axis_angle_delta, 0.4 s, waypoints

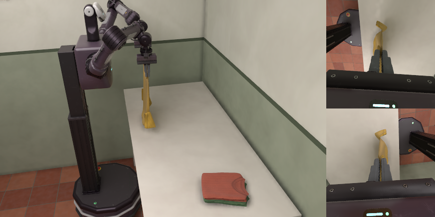R 348 -151 412, 0 0 -100, -100 0 0, 3. L 348 152 412, 0 0 -100, 100 0 0, 4. Base. Camera 243 -1749 1087, 10 86 -49, 99 -13 -2

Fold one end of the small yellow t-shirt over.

right position: 3.0 0.0 -2.9; rotation: 0.06 -0.82 -0.56 0.1; gripper: 0.0
left position: 2.9 0.0 -2.8; rotation: -0.34 -0.94 0.06 0.1; gripper: 0.5
